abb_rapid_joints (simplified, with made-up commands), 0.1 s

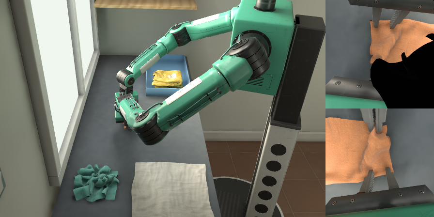R joints 66 9 -100 63 74 -68 -62, 628 -9 799, 0 -1 -100, 86 51 -1, 30. L joints 53 33 -85 86 68 -50 -15, 583 85 797, 12 -40 -91, -92 -38 5, 2. Torso joints 756. Base. Camera 74 1309 1782, 22 -80 -55, -96 -29 3
T_ROB_R: MoveAbsJ [66.5,8.8,-100.1,62.9,74.1,-68.1,-61.6], v10, fine, tool0;
T_ROB_R: g_MoveTo 29.9;
T_ROB_L: MoveAbsJ [52.7,32.8,-85.0,85.9,68.4,-49.6,-14.9], v10, fine, tool0;
T_ROB_L: g_MoveTo 2.4;
Set_torso [756.0];
Set_base [0.0,0.0,0.0];

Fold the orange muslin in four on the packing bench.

T_ROB_R: MoveAbsJ [66.1,8.6,-100.1,62.2,74.0,-67.8,-62.0], v30, fine, tool0;
T_ROB_L: MoveAbsJ [52.6,32.7,-85.0,85.7,68.4,-49.6,-14.9], v10, fine, tool0;
T_ROB_L: g_MoveTo 0.0;
Set_base [-0.1,0.2,0.0];
